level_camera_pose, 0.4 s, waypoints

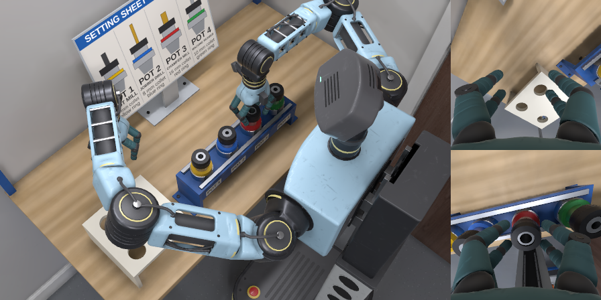R 75 1124 804, 1 100 0, 82 -1 57, 48, tips 19 -32 131, 19 32 131, -19 32 131, -19 -32 131. L -272 1098 669, 0 100 0, 100 0 -7, 70, tips 19 43 131, 19 -43 131, -19 -43 131, -19 43 131. Base. Camera 1301, 0 86 52, 100 0 0
R519781451501600500582499557048t500500500i500500500m500500500r500500500 L432775417500600500600500493070t500500500i500500500m500500500r500500500 B500500500

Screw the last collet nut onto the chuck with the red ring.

R519781451500600500582500557037t500506500i500495500m500495500r500505500 L432775417500600500600500493069m500499500
